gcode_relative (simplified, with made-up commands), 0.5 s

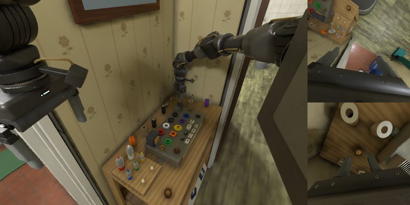R 413 -714 63, 0 0 -100, -50 87 0, 47. L 559 61 453, 0 0 -100, 0 100 0, 110. Base. Camera 308 203 671, 26 -77 -58, -96 -28 -6

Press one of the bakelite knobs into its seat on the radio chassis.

T1 G91 G1 X-0.2 Y-0.4 Z-11.5 A0.3 B0.2 C-1.6 S47.1
